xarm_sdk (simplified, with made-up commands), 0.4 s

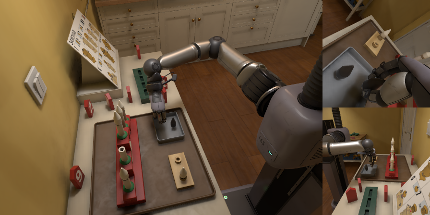R 393 -262 77, 0 0 -100, 9 100 0, 16, tips 13 23 105, 20 53 105, 5 51 105, -9 36 46. Base. Camera 471 297 666, -10 -72 -68, -98 20 -6
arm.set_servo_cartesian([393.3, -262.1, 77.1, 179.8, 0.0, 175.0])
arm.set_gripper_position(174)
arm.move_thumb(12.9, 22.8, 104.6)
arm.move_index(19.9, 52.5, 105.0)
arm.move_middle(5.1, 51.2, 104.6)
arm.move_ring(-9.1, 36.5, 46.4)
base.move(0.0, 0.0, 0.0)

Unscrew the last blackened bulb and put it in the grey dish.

arm.set_servo_cartesian([394.1, -261.4, 47.7, 179.8, 0.0, 175.0])
arm.set_gripper_position(9)
arm.move_thumb(13.0, 32.2, 102.5)
arm.move_index(19.2, 49.2, 104.0)
arm.move_middle(5.0, 46.1, 102.5)
arm.move_ring(-8.6, 36.0, 46.7)
base.move(-0.1, 0.1, 0.0)
